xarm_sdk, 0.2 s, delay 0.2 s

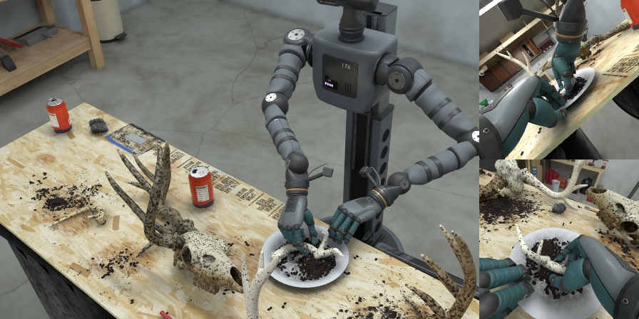R 585 205 857, 3 46 -89, 99 9 8, 19, tips 15 23 124, 15 71 125, 6 43 74, -10 40 66, -21 40 59. L 512 242 856, 56 -20 -81, -76 28 -59, 7, tips 15 -35 124, 21 -57 125, 4 -57 125, -13 -56 122, -28 -53 109. Camera 1544 850 2036, -59 -53 -61, -63 78 -7
right.set_servo_cartesian([585.2, 205.3, 856.6, 174.6, -26.9, 97.7])
right.set_gripper_position(165)
right.move_thumb(15.1, 23.4, 124.0)
right.move_index(15.0, 70.5, 125.3)
right.move_middle(6.0, 43.4, 74.0)
right.move_ring(-10.2, 40.3, 66.3)
right.move_little(-21.4, 39.7, 58.8)
left.set_servo_cartesian([511.8, 241.5, 856.4, -143.8, 0.0, -110.0])
left.set_gripper_position(59)
left.move_thumb(15.2, -35.5, 124.2)
left.move_index(20.9, -57.3, 125.1)
left.move_middle(4.3, -57.1, 125.5)
left.move_ring(-12.6, -56.2, 121.6)
left.move_little(-27.7, -53.5, 108.8)

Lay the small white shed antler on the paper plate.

right.set_servo_cartesian([584.1, 200.8, 873.7, 174.6, -26.9, 97.7])
right.set_gripper_position(280)
right.move_thumb(15.1, 12.4, 124.0)
right.move_index(15.0, 81.5, 125.3)
right.move_middle(5.9, 43.5, 74.7)
right.move_little(-21.0, 38.8, 59.5)
left.set_servo_cartesian([512.1, 241.7, 856.6, -144.0, -0.2, -110.0])
left.set_gripper_position(36)
left.move_thumb(15.2, -36.5, 124.2)
left.move_index(21.0, -57.5, 124.4)
left.move_middle(4.3, -56.1, 125.5)
left.move_ring(-12.6, -56.2, 120.8)
left.move_little(-27.7, -53.4, 108.8)
